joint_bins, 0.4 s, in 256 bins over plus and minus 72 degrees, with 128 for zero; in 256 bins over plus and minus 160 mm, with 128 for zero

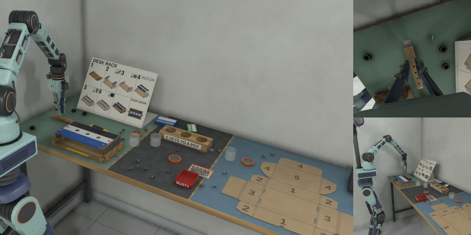R joints -23 49 -6 88 6 42 105, 559 174 57, 1 -1 -100, 100 -1 1, 20. Torso joints 427. Base. Camera -824 -1027 962, 83 33 -45, 41 -91 9

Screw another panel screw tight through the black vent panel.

128 130 128 128 128 127 128 32 128 128 128 128
